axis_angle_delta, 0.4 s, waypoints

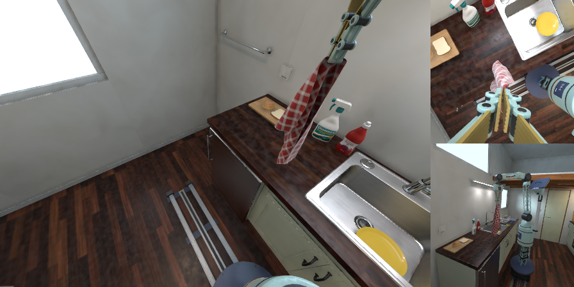R 600 75 751, 0 0 -100, -96 -29 0, 2. Base. Head 19 48. Camera 54 235 907, 63 21 -75, 32 -95 0

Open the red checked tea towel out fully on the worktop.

position: 0.0 0.0 0.0; gripper: 0.3
base: 0.0 0.0 0.0
